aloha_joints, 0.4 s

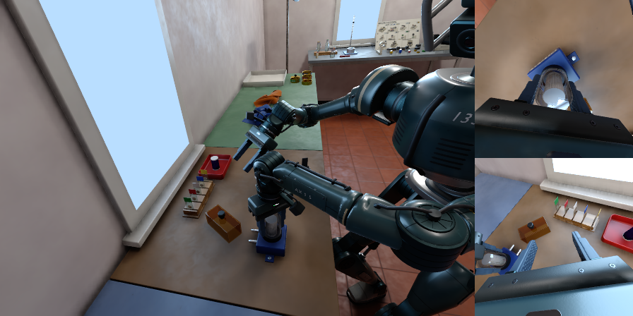R joints 31 55 -23 126 -139 76 36, 517 -267 162, 76 12 -63, 15 -99 0, 70. L joints 83 -1 -87 65 82 -90 -15, 502 -60 68, 0 -1 -100, 98 18 0, 52. Torso joints 298. Base. Camera 669 368 603, -18 -82 -54, -96 28 -10
[1.452, -0.010, -1.513, 1.130, 1.439, -1.564, -0.255, 0.47, 0.543, 0.957, -0.402, 2.193, -2.422, 1.318, 0.621, 0.63, 0.298, 0.000, 0.000, 0.000]

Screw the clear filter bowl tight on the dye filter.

[1.470, -0.014, -1.539, 1.127, 1.461, -1.551, -1.148, 0.37, 0.543, 0.957, -0.402, 2.193, -2.421, 1.318, 0.621, 0.63, 0.298, 0.000, 0.000, 0.000]
